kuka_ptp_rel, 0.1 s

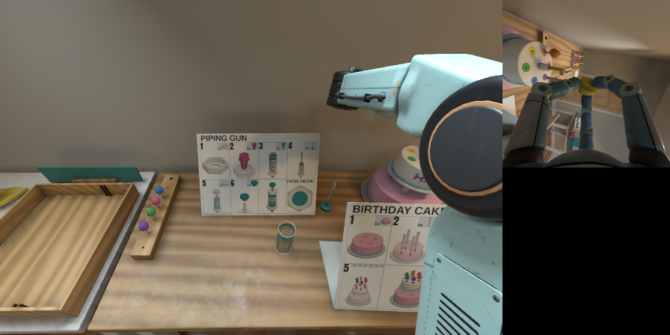R joints 7 15 86 -81 70 133, 532 -295 1204, 16 -96 -24, -38 -28 88, 23, tips 0 -18 146, 18 10 146, -17 10 146. Torso joints 191. Base. Head -6 42. Camera 60 202 1446, 74 -7 -67, -10 -100 0

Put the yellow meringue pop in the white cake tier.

PTP_REL {A1 0.74, A2 0.85, A3 -1.05, A4 0.15, A5 -0.23, A6 -0.28}
GRIP(7.8)
